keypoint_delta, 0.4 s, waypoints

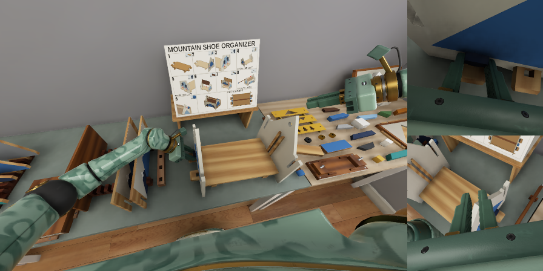R 338 267 344, -63 65 42, 56 0 83, 12. L -52 556 328, 65 76 11, 17 0 -99, 31. Base. Camera 629, 0 78 62, 100 0 0

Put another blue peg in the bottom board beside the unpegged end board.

R500501502501500500501500500 L501501500497502509500503489 B500500500
